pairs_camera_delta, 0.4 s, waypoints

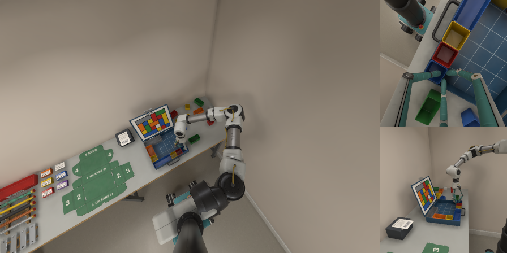R -62 170 1156, 2 52 85, -50 -73 46, 18, tips 0 -15 199, 13 8 200, -13 8 199. Base. Head -25 60. Camera 1985, 0 -49 -87

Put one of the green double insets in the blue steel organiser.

position x=+23 y=-25 z=-36 rotation rx=+0.2 ry=+0.4 rz=-0.2 grip=+1 thumb thumb_x=+0 thumb_y=+0 thumb_z=+1 index index_x=-1 index_y=+0 index_z=+0 middle middle_x=+0 middle_y=+0 middle_z=+0 | base forward=+0 left=+0 turn_left=+0.0
